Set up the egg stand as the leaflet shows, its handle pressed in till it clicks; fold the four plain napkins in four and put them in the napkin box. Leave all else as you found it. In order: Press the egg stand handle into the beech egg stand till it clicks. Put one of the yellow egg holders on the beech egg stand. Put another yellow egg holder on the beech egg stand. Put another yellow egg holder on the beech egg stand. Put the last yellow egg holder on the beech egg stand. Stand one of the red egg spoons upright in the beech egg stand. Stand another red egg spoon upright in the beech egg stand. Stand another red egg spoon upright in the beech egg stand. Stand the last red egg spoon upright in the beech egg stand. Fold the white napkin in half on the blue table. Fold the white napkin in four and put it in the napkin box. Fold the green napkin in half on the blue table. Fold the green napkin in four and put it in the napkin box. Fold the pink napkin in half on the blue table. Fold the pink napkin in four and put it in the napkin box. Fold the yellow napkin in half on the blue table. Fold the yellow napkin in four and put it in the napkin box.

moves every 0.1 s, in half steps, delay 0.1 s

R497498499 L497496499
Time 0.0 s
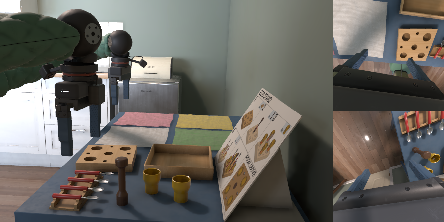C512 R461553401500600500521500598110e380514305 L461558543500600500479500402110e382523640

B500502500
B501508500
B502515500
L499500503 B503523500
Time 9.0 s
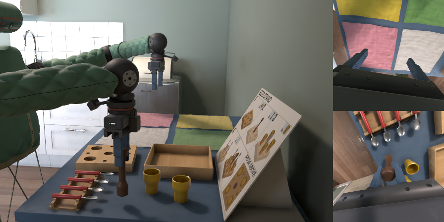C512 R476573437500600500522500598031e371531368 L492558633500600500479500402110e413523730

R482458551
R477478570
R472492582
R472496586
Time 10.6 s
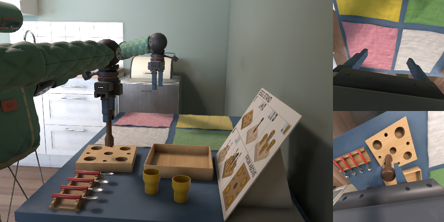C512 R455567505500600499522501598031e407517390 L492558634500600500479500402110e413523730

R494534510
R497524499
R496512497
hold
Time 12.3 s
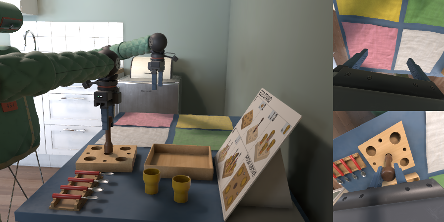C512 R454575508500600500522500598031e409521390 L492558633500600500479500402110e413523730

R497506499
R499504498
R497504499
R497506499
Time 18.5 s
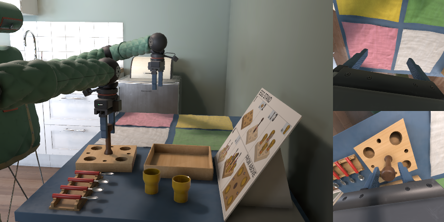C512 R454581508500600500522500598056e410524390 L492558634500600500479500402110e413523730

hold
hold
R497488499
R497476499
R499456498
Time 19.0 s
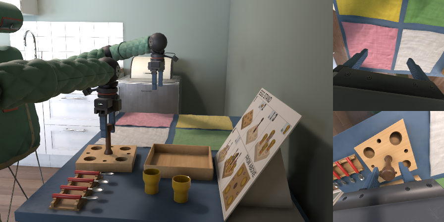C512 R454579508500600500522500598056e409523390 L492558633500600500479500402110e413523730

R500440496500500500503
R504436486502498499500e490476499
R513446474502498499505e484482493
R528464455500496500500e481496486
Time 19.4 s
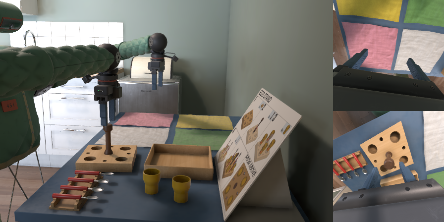C512 R457566504500600501521499598061e406518389 L492558634500600500479500402110e413523730

R542482438e479510482
R548496433499494498500e478516480
R550502429499494498504
R551502426500494500500
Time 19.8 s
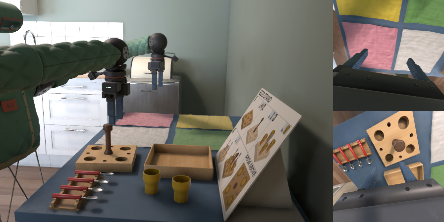C512 R466565492500600500517500599065e400520384 L492558633500600500479500402110e413523730

R551502426500494500503
R549502427499494498500
R549502427499494498500e487512489
R549502427499494498500e492510493
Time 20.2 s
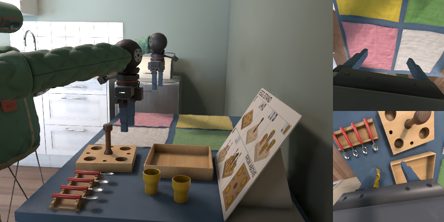C512 R477566476500600500512500599068e396524380 L492558633500600500479500402110e413523730

R551502426499494498504e494512494
R549506427500494500500e498514496
R546512434500494500500
R538530445499494498500
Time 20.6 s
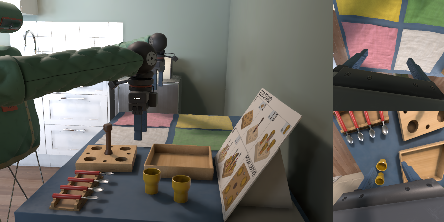C512 R488568461500600501508499600072e393526379 L492558633500600500479500402110e413523730

R530546459
R520556471499496498500
R512556480500496500500
R507544487500496500500
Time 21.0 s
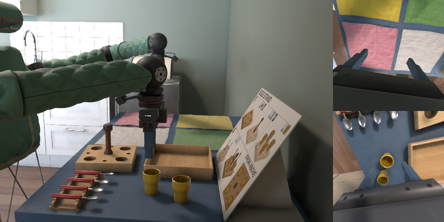C512 R494580454500600500505500600072e393532378 L492558633500600500479500402110e413523730

R502526492
R500510496
hold
R497498499
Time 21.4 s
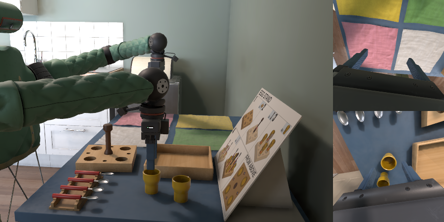C512 R494584453500600500504500600072e393534377 L492558634500600500479500402110e413523730

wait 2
R499502498
R497508499500500500497
R498520501e509508504
R498530501e509510504
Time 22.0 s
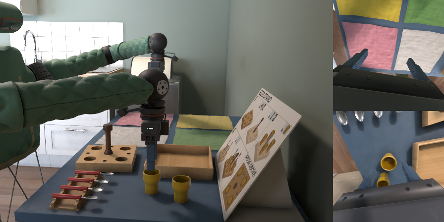C512 R494585453500600500504500600071e393534377 L492558633500600500479500402110e413523730

R497534499e509514504
R497534499
R499524498
R497514499
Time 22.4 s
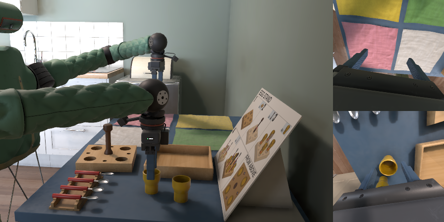C512 R494593454500600500504500600069e393537377 L492558633500600500479500402110e413523730

R497504499499502498497
hold
hold
hold
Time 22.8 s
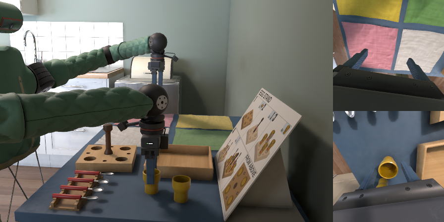C512 R494594454501600500504500600066e393537377 L492558634500600500479500402110e413523730

hold
hold
R497498499500500500495
hold
R499498498500500500495
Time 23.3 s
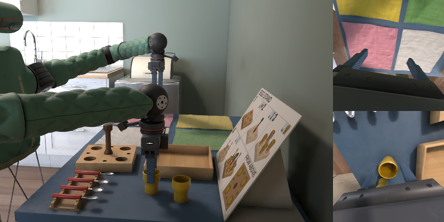C512 R494594454500600500504500600061e393537377 L492558633500600500479500402110e413523730

hold
R497498499502500499495
hold
R497498499500500500495
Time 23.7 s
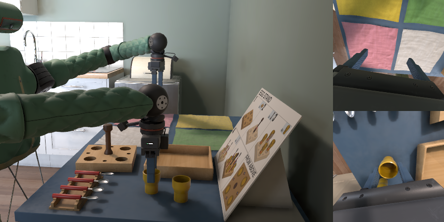C512 R494594454501600500504500600051e393537377 L492558633500600500479500402110e413523730

hold
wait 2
R499496498500500500495
hold
hold
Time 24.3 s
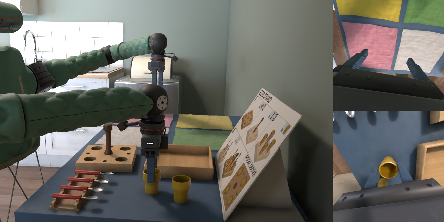C512 R494594454500600500504500600049e393537377 L492558633500600500479500402110e413523730

hold
R496488497
R496474497
R497454499
R494438501500498500500
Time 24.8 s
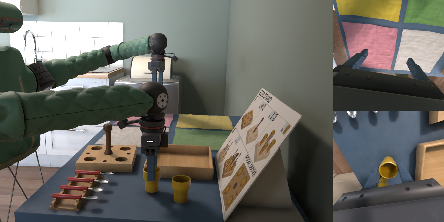C512 R494591454500600500504500600049e393536377 L492558633500600500479500402110e413523730

R480436509500494500500
R461444517500490500500e496478500
R442464527500484500500e484484493
R424480537502478499500e482492492
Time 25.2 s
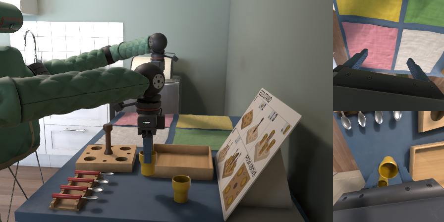C512 R489579456501600500499500600049e390531376 L492558634500600500479500402110e413523730

R418490542501476502500
R415490544501476502500
R418492545501476502500
R418494550501478502500
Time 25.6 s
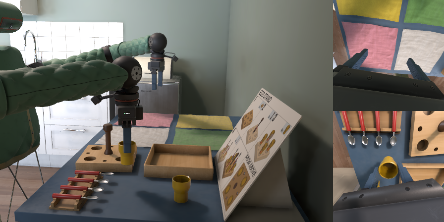C512 R472577466501600500481500598049e385531373 L492558633500600500479500402110e413523730

R422496554500480500500e500494500
R428498560500482500500
R431498565501484502500
R434500566501486502500
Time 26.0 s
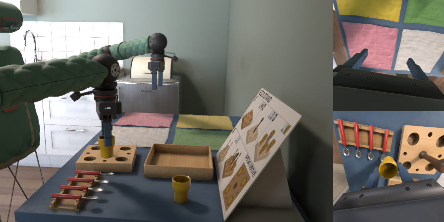C512 R456576478501600500467501594049e386529374 L492558634500600500479500402110e413523730

R432500567500486500500
R438504561502486499500e532492521
R456520545502490499500
R474536528
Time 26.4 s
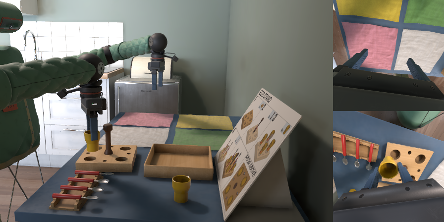C512 R443578492501600500458500591049e391528377 L492558634500600500479500402110e413523730

R491536512
R497526504
hold
R497500499
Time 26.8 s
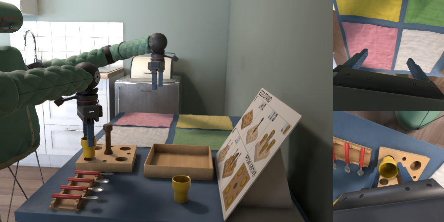C512 R441585494501600500457500590049e393531378 L492558633500600500479500402110e413523730

hold
hold
R499498498
hold
hold
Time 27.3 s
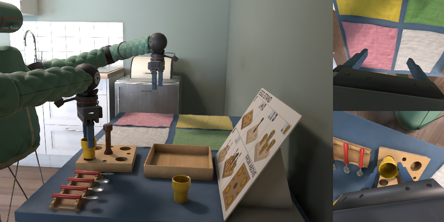C512 R441585495501600500457500590049e393531378 L492558633500600500479500402110e413523730

hold
R497498499
R497500499
R499504498
R499506498
R499508498
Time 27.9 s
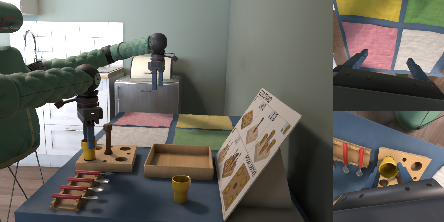C512 R441586495501600500457500590049e393532378 L492558634500600500479500402110e413523730

R497510499
R497510499
R497508499
R497508499
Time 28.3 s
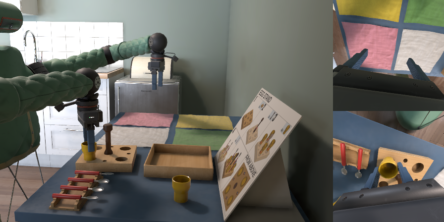C512 R441589495501600500457500590049e394533378 L492558633500600500479500402110e413523730

R497508499
R499508498
R499508498
R497508499
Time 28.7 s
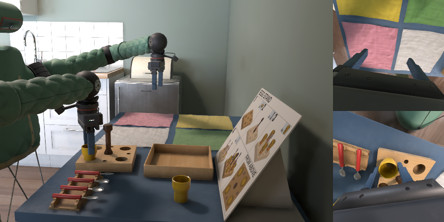C512 R441591495501600500457500590049e394535378 L492558633500600500479500402110e413523730

R497506499
hold
R497498499
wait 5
R497498499500500500515
hold
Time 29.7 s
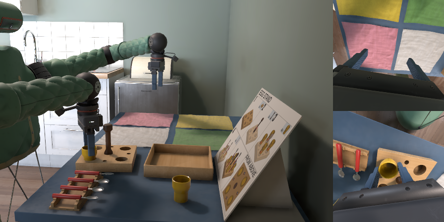C512 R441592495501600500457500590049e394535378 L492558633500600500479500402110e413523730

hold
hold
hold
hold
R499488498
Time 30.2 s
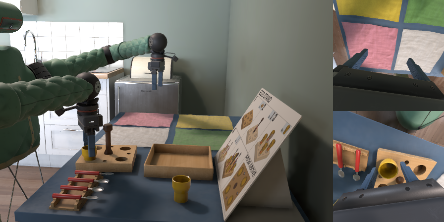C512 R441592495501600500457500590064e394535378 L492558633500600500479500402110e413523730

R499474498
R499454498
R502436495
R513434482500504500500
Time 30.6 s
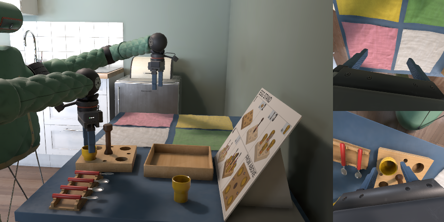C512 R441585494501600500457500590064e393531378 L492558633500600500479500402110e413523730

R525444466501508502503
R539464447501512502500e475492488
R554482432500516500504e471498484
R559490424500516500500e474506487
